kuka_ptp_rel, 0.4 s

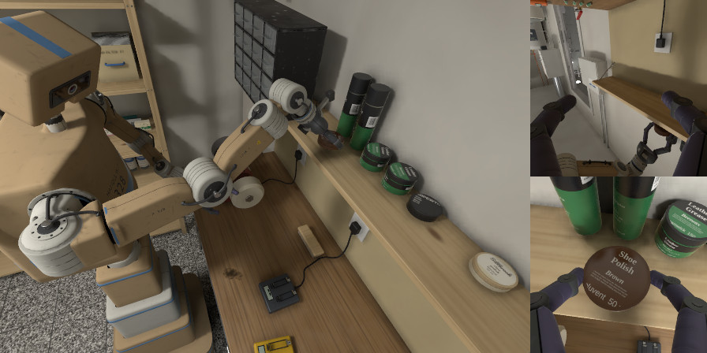R joints 88 -11 -7 44 -1 -85 99, 695 -149 533, 73 6 -68, 9 -100 1, 69, tips 0 -45 146, 0 40 147. L joints 22 27 -72 105 16 -5 -61, 397 -38 236, 60 -80 0, 80 60 0, 98, tips 0 58 146, 0 -57 146. Torso joints 704. Camera 246 -656 958, 32 66 -68, 92 -38 7

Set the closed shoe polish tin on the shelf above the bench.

R: PTP_REL {A1 0.60, A2 0.10, A3 0.33, A4 -1.64, A5 -0.01, A6 1.22, A7 -0.08}
R: GRIP(53.6)
L: GRIP(98.4)
